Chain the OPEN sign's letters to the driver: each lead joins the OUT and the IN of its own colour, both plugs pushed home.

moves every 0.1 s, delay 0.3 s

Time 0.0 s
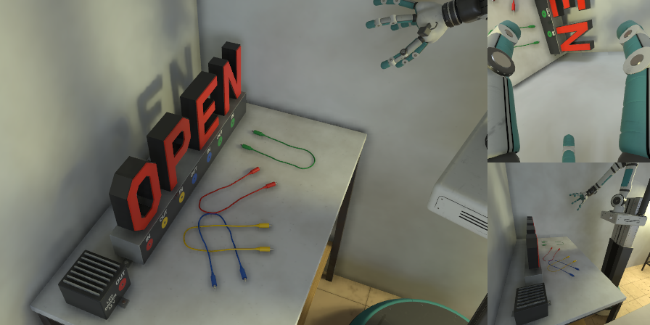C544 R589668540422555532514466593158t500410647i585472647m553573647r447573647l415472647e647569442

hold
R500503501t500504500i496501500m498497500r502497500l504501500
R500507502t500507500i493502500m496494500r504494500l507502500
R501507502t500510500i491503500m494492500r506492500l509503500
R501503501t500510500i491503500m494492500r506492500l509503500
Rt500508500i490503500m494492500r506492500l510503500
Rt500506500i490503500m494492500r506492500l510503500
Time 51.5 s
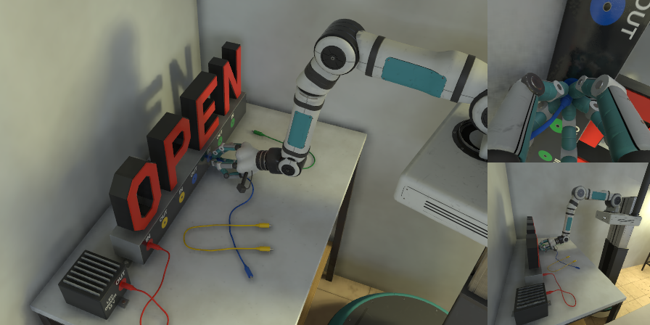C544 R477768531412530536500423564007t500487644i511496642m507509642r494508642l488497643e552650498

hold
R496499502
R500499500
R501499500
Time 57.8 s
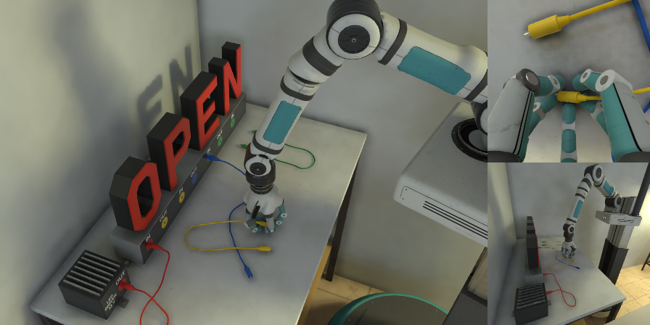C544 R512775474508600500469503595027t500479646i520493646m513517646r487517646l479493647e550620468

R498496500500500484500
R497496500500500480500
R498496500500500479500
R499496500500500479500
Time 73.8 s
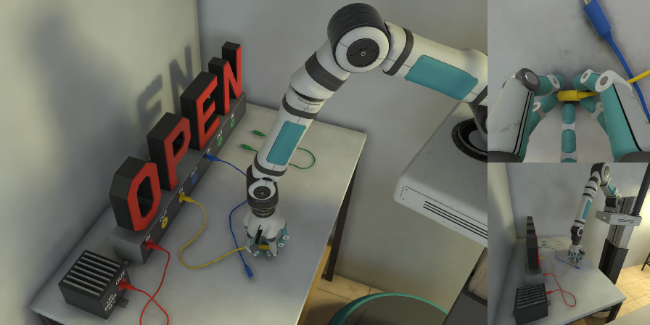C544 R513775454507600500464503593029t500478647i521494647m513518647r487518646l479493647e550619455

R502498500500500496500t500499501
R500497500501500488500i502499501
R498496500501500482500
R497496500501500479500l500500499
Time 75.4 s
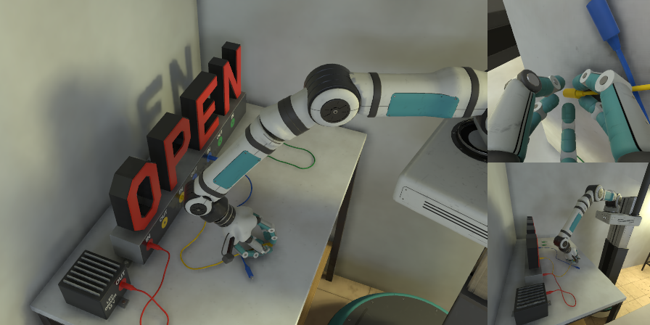C544 R512772454565576503472521594026t500479647i521493647m512517646r487517646l480494646e542651454

Rt500505500m497496500r503497500
Rt500504500i500501499m501500500r503496500l504501500
Rt500504500r503496500l504501500
Rt500505500r503496500l504501500
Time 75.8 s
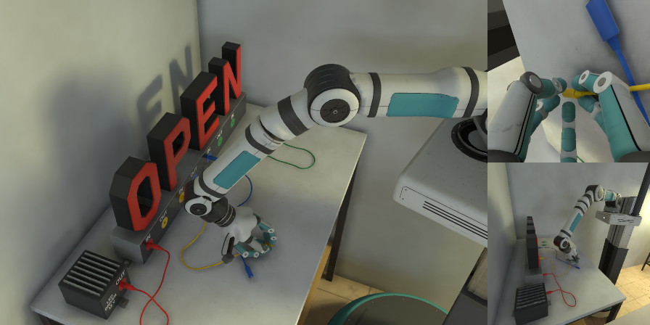C544 R512772454565576503472521594021t500483646i518493647m511516647r489515646l482494646e542651454

Rt500504500m501500500r503496500l504502500
Rt500505500r503496500l505502500
Rt500505500r503496500l505502500
Rt500505500r504494501l506501500
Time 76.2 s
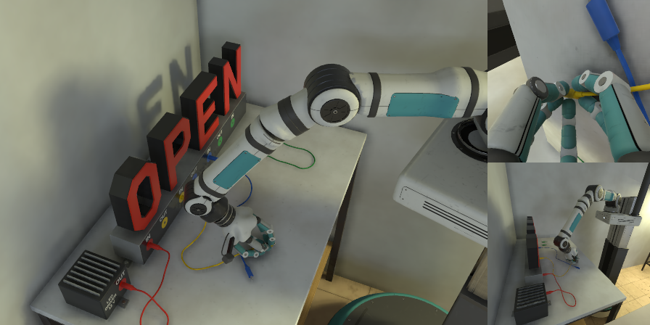C544 R512772454565576503472521594015t500488647i519493646m512517647r492511647l486495647e542651454

Rt500505499r504493501l507502500
Rt500503499m499499499r504493500l509502500
Rt500505497i495502498m496495498r504493494l508502495
Rr503493493
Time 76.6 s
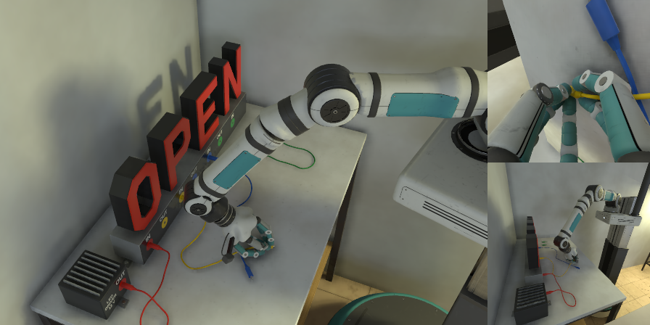C544 R512772454565576503472521594010t500492648i520494646m512517647r495509649l488497649e542651454

Rt500506497i495502498m497495498r503492495l508502493
R501498500i497501499
Rt500504498r502493498
Rt500501500i503499502m500501501r499497501l504500499
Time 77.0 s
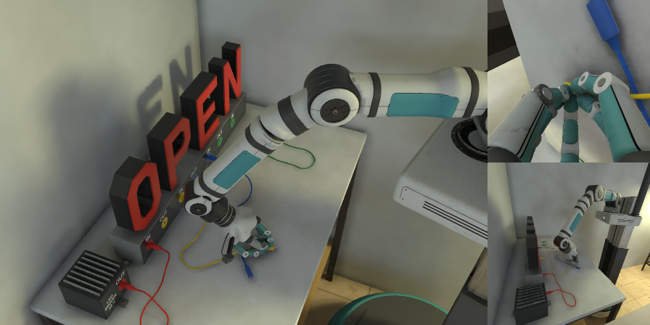C544 R512772454565576503472521594004t500494647i516495645m510514646r499506648l489498649e542651454

R502494501499498501500t500502499i499500502m498498501r499497500l507501501
R501486501497494505500t500502499i498501501
R499481500495490508500i496501500m496496500
R498480500494486510500i495502500m496495499
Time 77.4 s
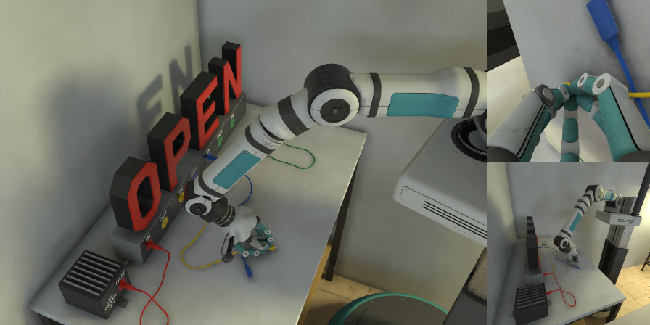C544 R512772454565576503472521594005t500493648i516495646m511514646r499507650l488498649e542651454

R496481500494483512500i495502500m495494499
R493481501494481513500i494502500m495494499
R491483501494478513500i493502499m494493498
R490485501495476514500i491503501m493491500
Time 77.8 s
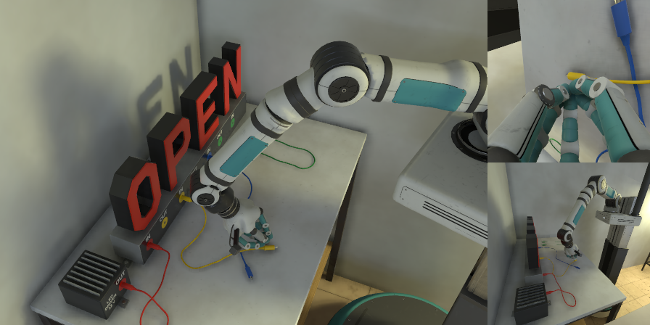C544 R510764454554584507453523585003t500493648i513496647m509512648r498506650l489498652e544637453

R489488501497475514500t500504498i490503499m493491498r501495498l510502496
R488490501499473514500t500506497i491503493m493491493r504492497l513504494
R487491501501473514500m493492491
R487492501503473514500m494492492
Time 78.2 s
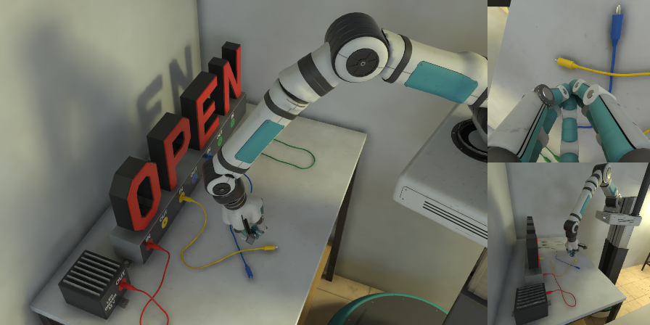C544 R505758455531594514423516562003t500492648i512497652m509510652r498506650l488498652e549622451

R487495502504473514500r502493496
R486496502505473513500t500506497m494492494l511504495
R486497502506474512500
R487498502506476510500
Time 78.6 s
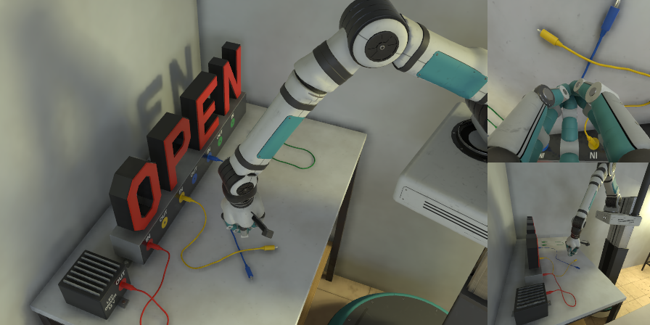C544 R498755456503597524403497524001t500493648i512497649m509510649r498505650l489498652e555612448

R488499501506478509500t500505497m494492495r503493497
R488499501506479507500i492502496
R488499502508480506500m495492495l511503495
R488500502510481506500
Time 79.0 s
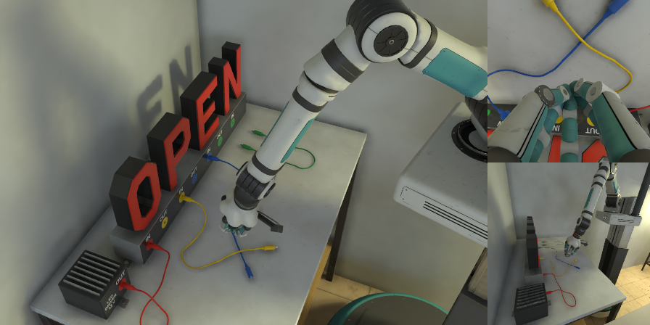C544 R490754456477593528403480485001t500493648i511497648m509510649r498505649l489498652e557608447

R488501502513481506500r504493496l510503495
R488502502516481506500m495492495
R487503502518480508500i492503495l509503494
R485504502519479509500t500505497m495492495
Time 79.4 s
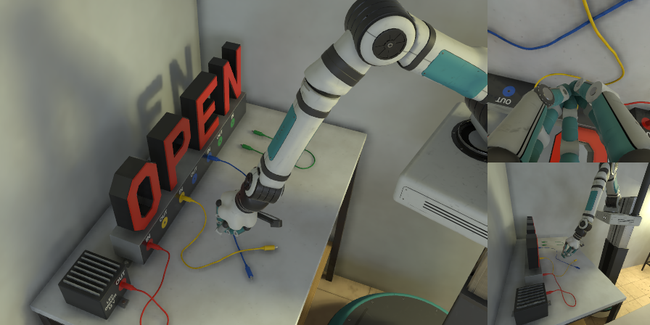C544 R484755457460587530414476454002t500493647i512497649m510510649r499505650l489498652e556609446

R485505502520479510500
R485506502521480511500i493503496m496492495r503493497l509503495
R485507502522481510500t500504497
R486507502522483510500
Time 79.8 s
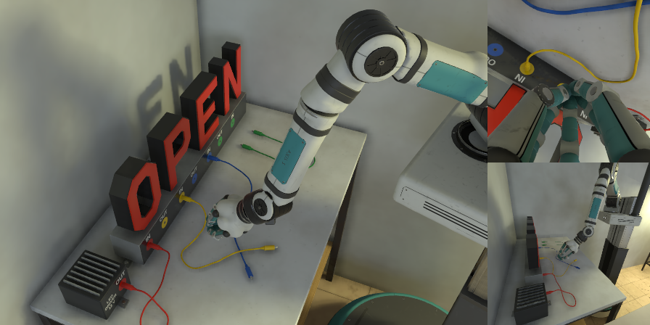C544 R477756458440572536436484425001t500493647i512497648m510509649r499505649l489498651e553616443

R488508502522485509500l509503495
R490509503521488508500
R492509503519491507500l508503496
R494508503517493506500
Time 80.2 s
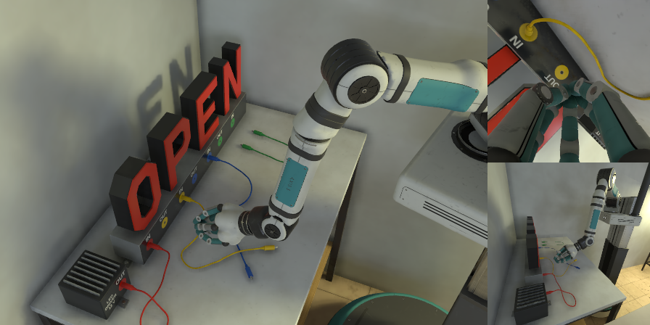C544 R469759459421549537460504409002t500492647i512497648m510509649r499505649l489498651e548629441

R497506502512495504500i494503496
R500503501505498502500m497493496
hold
hold
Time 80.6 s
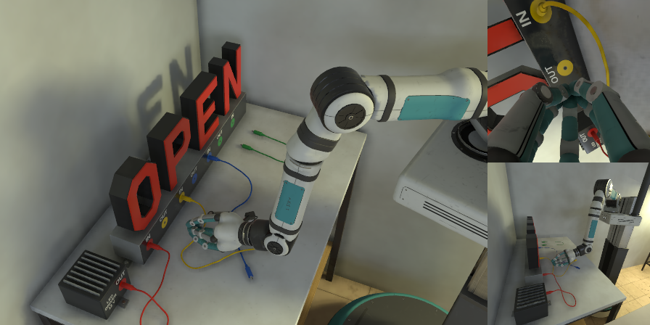C544 R465763460412531537471527408002t500492647i512497648m510509648r499504649l489498651e544643441

R504492500493502500500t500502498i495503497m497494496r501495498l506503497
R506487500485505499500t500492499i504500498m503502497r495504500l496500499
R508485500480507498500t500481500i515497499m509510499r485517502l483495498
R511487500477509498500t500478500i518495499m511514499r483520498l478494496
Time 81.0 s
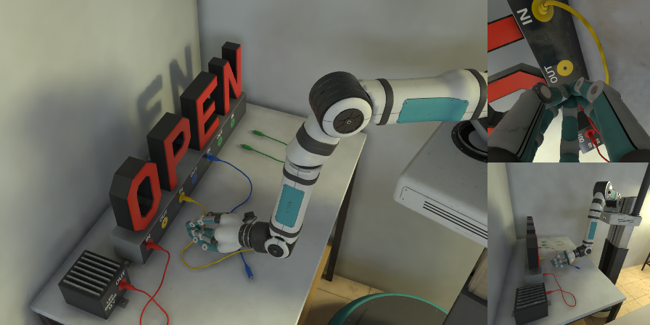C544 R465763460412530537471527408002t500492647i512497648m511509648r499504649l489498651e544646441

R513488500475511498500m508512500r487517497l483494497
R514489500475512497500t500493500i507497500m503507500r493509497l491497498
R515490500475514497500t500499500r497504499l498498499
R516492500476515496500i500499500m499501500l501499500
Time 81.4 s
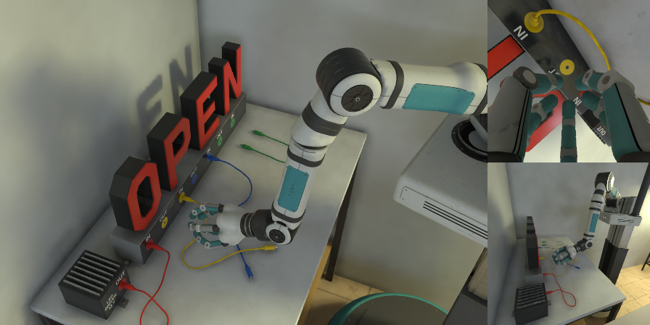C544 R469758460417543535460499408035t500473646i525494647m519519647r487517649l474494648e546634442

R517493500477517496500m499500500
R517494501478519495500t500501500i499500500m498500500l502500500
R517495500479520494500i499500500
R517495500480521493500
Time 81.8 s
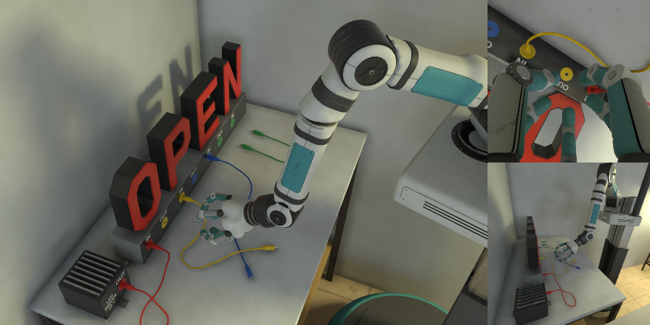C544 R476755459427561533441469426044t500470646i529491647m520523647r483523647l469491647e550621444

R517496501482522492500l501500500
R517497501483521492500l501500500
R515497500483519492500m499500500
R514498500483518493500t500501500i498500500m498499500r501499500l502500500
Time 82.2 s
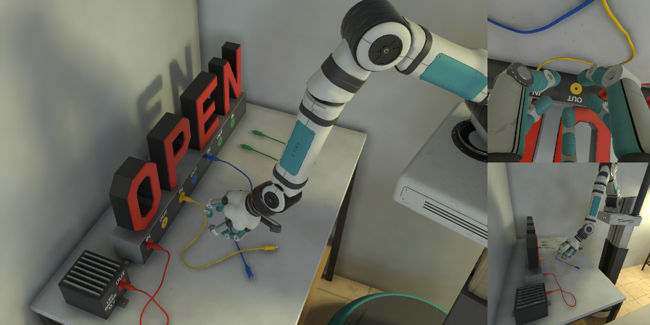C544 R483754459444577531419457461043t500470646i529491647m518523647r483524647l471491647e555612445

R513498501483519495500t500504500i495501500m496497500r503496500l505501500
R515499501483520496500m497496500
R518499500485522498500t500504500i495501500m497496500r503496500l505501500
R521500500487525500500t500501500i499500500m499499500r501499500l501500500
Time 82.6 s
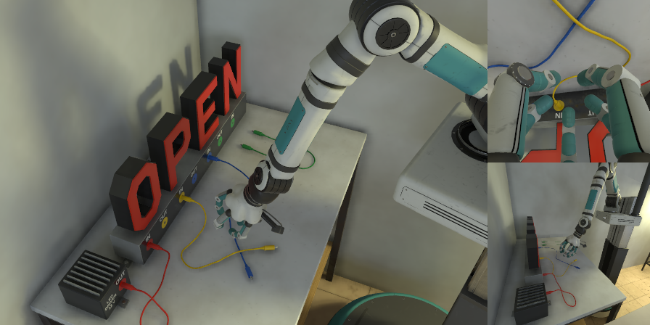C544 R490754459462589523408461498042t500471646i528491647m517523647r483523647l472491647e558606449

R523501500489527500500t500505498i492503496m495493496r505493496l508503496
R523501501491528499500t500501500i499501500m499499500r501499500l501501500
R522502500493527497500i498501499m499498499r501498499l502501499
R520502500495524495500t500507497i489503495m494491495r506491495l510503495
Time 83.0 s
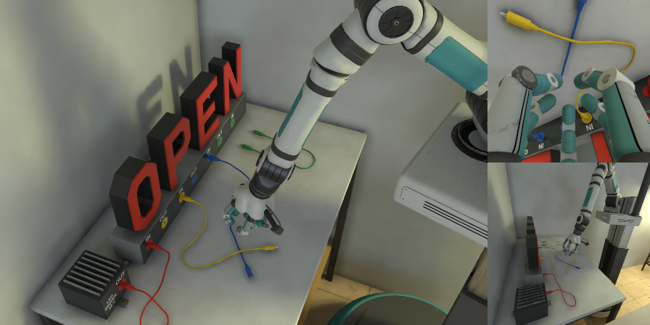C544 R497754459470594515414467538033t500475646i523492647m514519647r486519647l477492647e560603452

R517502500497520493500t500500501i501499501m501501501r499501501l499499501
R514501500497518493500t500501500i499500500m499499500r501499500l501500500
R512501500495517492500t500507497i492503496m495493496r505493496l508503496
R512501501493516492500t500499501i504499502m502504502r498504502l497499502
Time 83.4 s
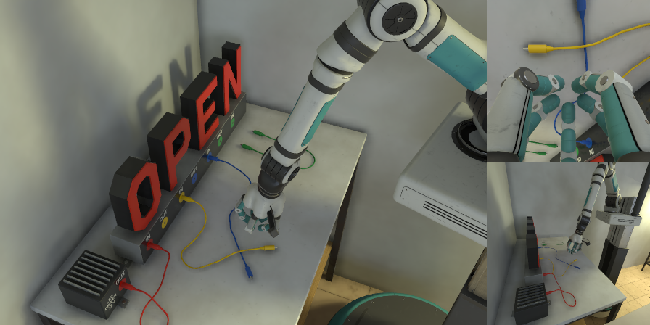C544 R506755459482597515434476571019t500480644i515495643m510513643r490513643l484495643e561602453

R512502500492517492500
R511502500492517493500
R511502500493515494500
R510501500495513495500
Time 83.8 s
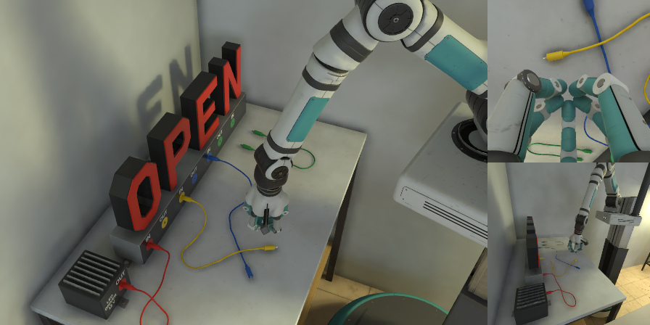C544 R512756459497599510452490587018t500481645i515495644m509513644r491513644l484495644e561602454

R506500500497508497500
R503500500499503499500
hold
R501499500
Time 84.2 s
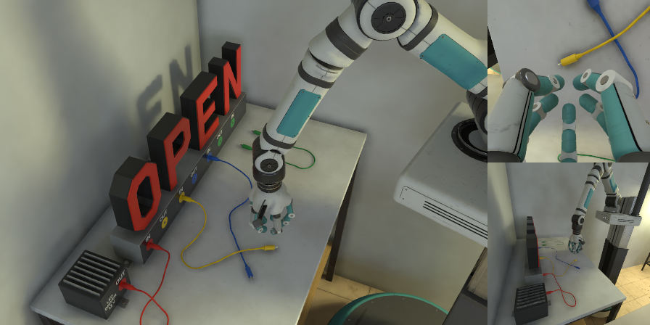C544 R516757459507600500472501596029t500478647i521493647m513518647r487518647l479493646e559604458

R501501499500499500500
R500512495500495500500
R499525490500491500500
R499529490500489500500
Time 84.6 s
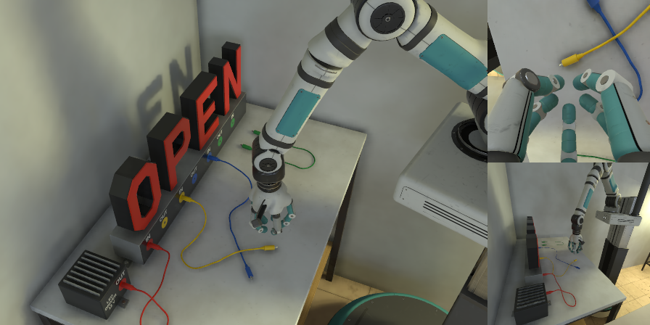C544 R516757459507600500473502596029t500478647i521493647m513518647r487518647l479493647e559604458

R499526493500490500500
R500520497
R502514499
R502508500
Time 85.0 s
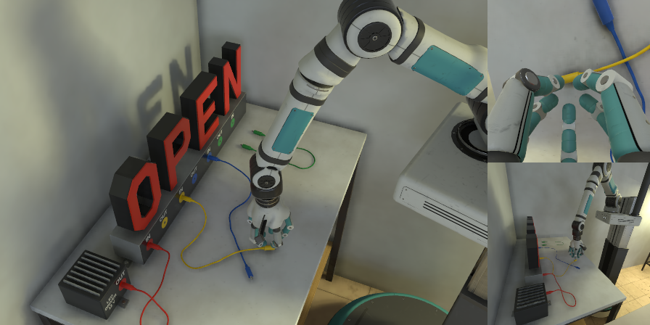C544 R515768455508600501460502592029t500478647i521493647m513518647r487518647l479493647e554612456

R503505500500500500500
R502504501
R502503501t500501500i499500500m500499500r500499500l501500500
Rt500503499i497501499m498497499r502497499l504501499
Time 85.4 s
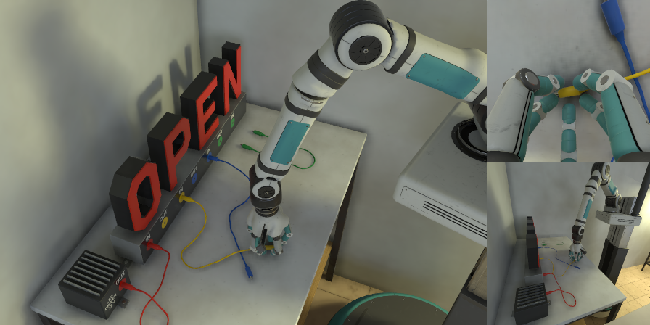C544 R515774454508600501458502591029t500478647i521493647m513518647r487518647l479493647e551618455

R502500500
Rt500501500i499500500m500499500r500499500l501500500
R502499500500500499500t500499501r499501501l499500501
R500497500501500491500i501500501m501501501
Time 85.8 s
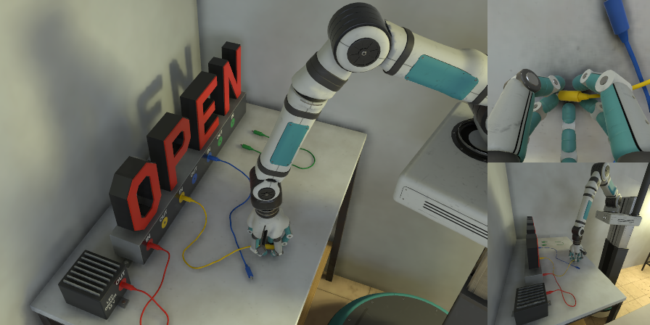C544 R515775454508600501458502591025t500479646i520493646m512517646r488517646l481493646e550619455

R498496500502500483500
R497496500502500479500
R498496500502500479500
R498496499503500479500
